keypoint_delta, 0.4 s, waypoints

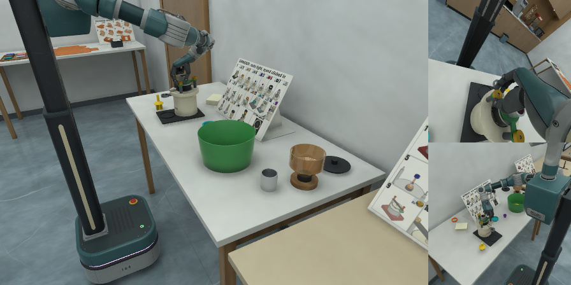R -177 395 1350, -12 99 -1, -99 -12 0, 17, tips 15 32 124, 24 63 125, 6 64 125, -10 40 62, -21 39 56. Base. Camera 1333, -2 48 88, 100 4 0

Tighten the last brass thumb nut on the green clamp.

R493500488489498504533502538t502520493i498489496m500490496r500501496l500501497
